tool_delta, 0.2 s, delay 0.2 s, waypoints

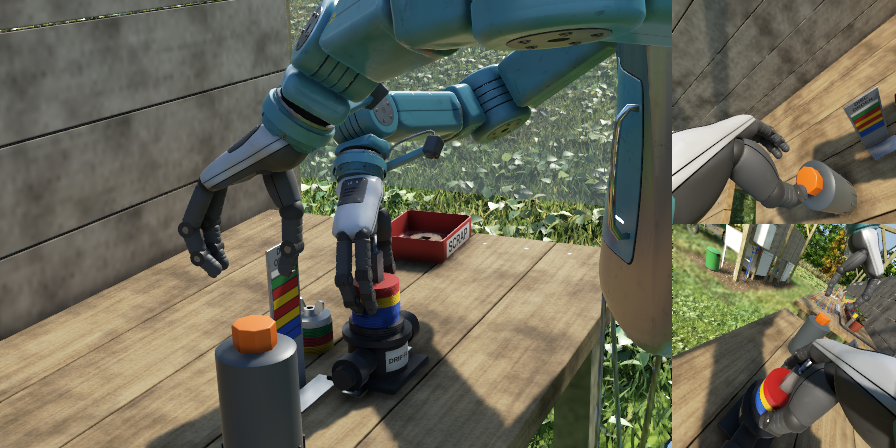R 29 405 1031, 18 98 -11, -40 -3 -92, 60, tips 15 9 124, 21 85 126, 4 84 125. L -93 285 819, 0 100 0, 95 0 -30, 52, tips 15 -13 124, 21 -80 126, 4 -80 125. Base. Camera 509, -1 30 96, 100 5 0

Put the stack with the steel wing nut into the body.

R515502422500500500508t500496500i500504500m500504500 L500500499500500500499t500500500i500500500m500500500 B500500500
